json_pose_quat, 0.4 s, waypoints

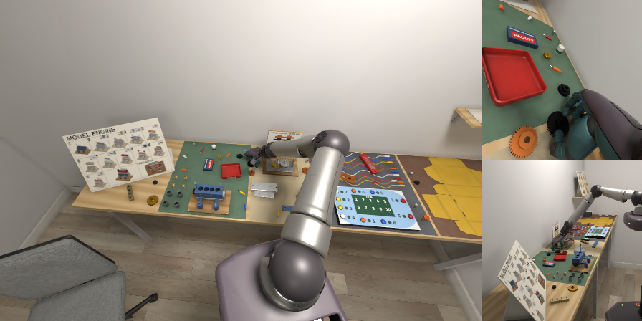R 663 -103 5, 2 1 -100, 90 44 2, 15, tips 18 26 107, 18 67 108, 7 44 66, -10 42 58, -22 41 52. Base. Camera 17 133 879, 61 -16 -78, -25 -97 0
{"arm": {"position": [0.663, -0.103, 0.005], "rotation": [0.004, 0.531, 0.847, 0.011], "gripper": 0.015, "thumb": [0.018, 0.026, 0.107], "index": [0.018, 0.067, 0.108], "middle": [0.007, 0.044, 0.066], "ring": [-0.010, 0.042, 0.058], "little": [-0.022, 0.041, 0.052]}, "base": [0.000, 0.000, 0.000]}

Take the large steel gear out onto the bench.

{"arm": {"position": [0.663, -0.103, 0.015], "thumb": [0.018, 0.026, 0.106], "index": [0.017, 0.067, 0.107], "middle": [0.007, 0.044, 0.073], "ring": [-0.010, 0.040, 0.065], "little": [-0.021, 0.039, 0.058]}}
